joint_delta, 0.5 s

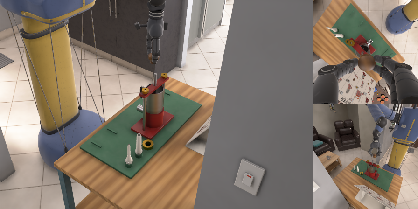R joints 122 27 -128 93 -67 26 20, 840 -195 1260, 0 -1 -100, -67 74 0, 37, tips 0 -30 176, 15 30 177, -15 30 177. Torso joints 893. Base. Camera 1561 -1261 2030, -42 65 -63, 82 58 5

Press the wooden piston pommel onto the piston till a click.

R459504516473493468401485t500525491i500479494m500480494 T501 B500500500
